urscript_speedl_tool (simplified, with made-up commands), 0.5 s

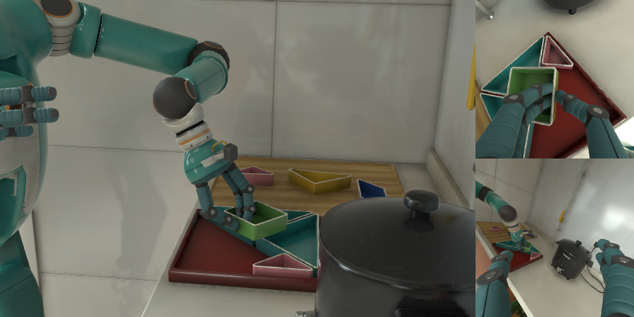R -235 183 672, 87 7 48, 46 -42 -78, 126, tips 0 -75 146, 12 74 147, -12 74 147. L 5 436 950, 46 87 -17, -70 24 -67, 0, tips 0 8 144, 12 -8 146, -12 -7 146. Base. Camera 521, 0 32 95, 100 -1 0

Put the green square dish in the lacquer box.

right: speedl(in_tool([0.000, 0.000, 0.000, 0.00, 0.00, 0.00]), a=5)
right: rq_move(0)
right: set_thumb([0.000, 0.000, 0.000])
right: set_index([0.000, 0.000, 0.000])
right: set_middle([0.000, 0.000, 0.000])
left: speedl(in_tool([0.010, 0.063, 0.013, -0.07, 0.04, 0.15]), a=5)
left: rq_move(255)
left: set_thumb([0.000, 0.000, 0.000])
left: set_index([0.000, 0.000, 0.000])
left: set_middle([0.000, 0.000, 0.000])
set_base([0.000, 0.000, 0.000])
